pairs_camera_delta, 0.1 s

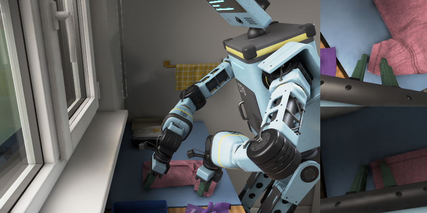R -52 305 1167, -45 85 26, -2 -30 95, 29. L 162 317 1115, -18 88 45, 62 -25 74, 29. Base. Camera 1416, -3 -95 -30

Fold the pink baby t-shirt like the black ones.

R: position x=+0 y=+2 z=+1 | L: position x=+0 y=+3 z=+1
